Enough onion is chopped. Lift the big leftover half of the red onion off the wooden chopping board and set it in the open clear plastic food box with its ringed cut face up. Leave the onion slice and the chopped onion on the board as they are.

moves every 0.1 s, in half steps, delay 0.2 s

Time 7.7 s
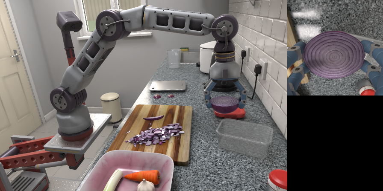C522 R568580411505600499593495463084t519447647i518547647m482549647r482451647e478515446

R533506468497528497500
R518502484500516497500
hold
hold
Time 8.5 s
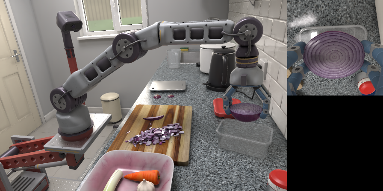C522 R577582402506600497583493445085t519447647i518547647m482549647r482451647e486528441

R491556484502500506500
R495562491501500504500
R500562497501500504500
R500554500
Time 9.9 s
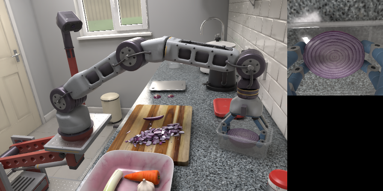C522 R575605398500600500583500444085t519447647i518548647m482549647r482450647e488534438

Rt500499500i500501500m500501500r500499500
Rt500499500i500501500m500501500r500499500
Rt500496500i500503500m500503500r500497500
Rt500494500i500508500m500507500r500494500
Rt500497500i500509500
Ri500506500
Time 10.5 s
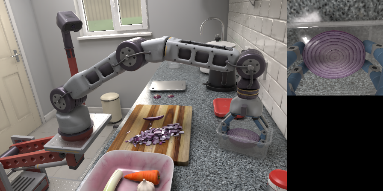C522 R575605398500600500583500444094t519442647i518552647m482553647r482447647e489534438

Rt500501500i500502500
Rt500501500
R500498500
R500486500
R500470500
R500450500
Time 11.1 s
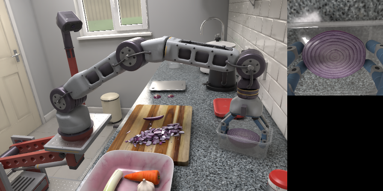C522 R575605398500600500583500444100t519442647i518558647m482558647r482443647e488534438

R498434501
R492416509
R485408519
R475414532
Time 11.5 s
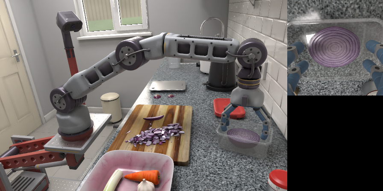C522 R575595398500600500583500444100t519442647i518558647m482558647r482443647e488533438

R469428540
R469444540
R477460531
R486480518
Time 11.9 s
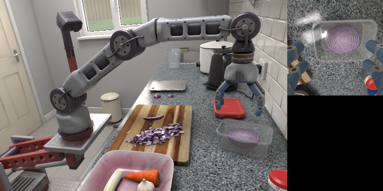C522 R569576405500600500583499445100t519442647i518558647m482558647r482443647e481520444

hold
R500500500
hold
hold
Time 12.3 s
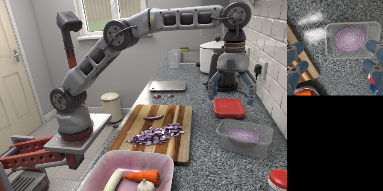C522 R566572409500600500583500444100t519442647i518558647m482558647r482443647e479517445

hold
hold
hold
hold
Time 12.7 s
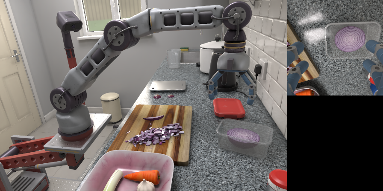C522 R567572409500600500583500444100t519442647i518558647m482558647r482443647e479517445

hold
hold
hold
hold
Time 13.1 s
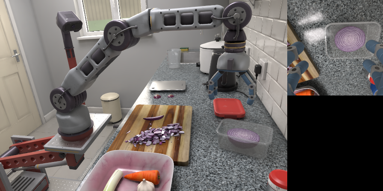C522 R567572409500600500583500444100t519442647i518558647m482558647r482443647e479517445

done
